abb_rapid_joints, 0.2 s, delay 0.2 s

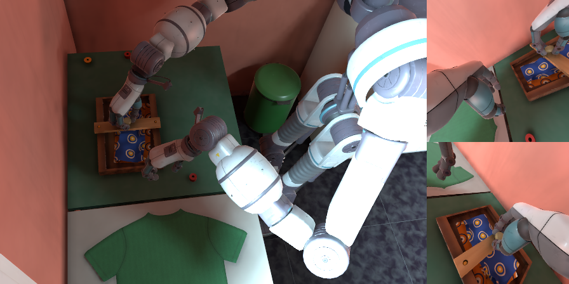R joints 40 35 -50 100 38 -61 16, 649 -81 92, -3 1 -100, 85 53 -3, 11, tips 22 43 153, 34 75 153, 8 75 154. L joints 26 38 -42 122 10 -85 56, 548 139 135, 0 0 -100, -100 -9 0, 44, tips 21 -26 153, 30 -90 155, 5 -90 155. Torso joints 561. Base. Camera 619 727 1349, -17 -48 -86, -98 16 11
T_ROB_R: MoveAbsJ [40.4,34.9,-49.8,100.3,37.8,-60.8,16.4], vmax, fine, tool0;
T_ROB_R: g_MoveTo 11.2;
T_ROB_R: Set_thumb [22.0,43.5,152.6];
T_ROB_R: Set_index [33.8,74.7,153.5];
T_ROB_R: Set_middle [8.5,75.4,153.8];
T_ROB_L: MoveAbsJ [26.4,37.6,-42.4,122.3,10.1,-85.0,56.0], vmax, fine, tool0;
T_ROB_L: g_MoveTo 43.9;
T_ROB_L: Set_thumb [21.2,-26.0,153.3];
T_ROB_L: Set_index [30.0,-90.2,154.6];
T_ROB_L: Set_middle [5.5,-90.4,154.6];
Set_torso [561.2];
Set_base [0.0,0.0,0.0];

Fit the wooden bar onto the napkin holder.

T_ROB_R: MoveAbsJ [40.1,35.2,-49.7,100.4,37.9,-60.5,16.2], vmax, fine, tool0;
T_ROB_R: g_MoveTo 0.0;
T_ROB_R: Set_thumb [23.0,64.5,145.4];
T_ROB_R: Set_index [31.9,64.5,149.8];
T_ROB_R: Set_middle [8.2,65.1,149.7];
T_ROB_L: g_MoveTo 44.1;
T_ROB_L: Set_thumb [21.4,-25.2,153.3];
T_ROB_L: Set_index [29.5,-89.7,154.6];
Set_base [-0.1,0.1,0.0];
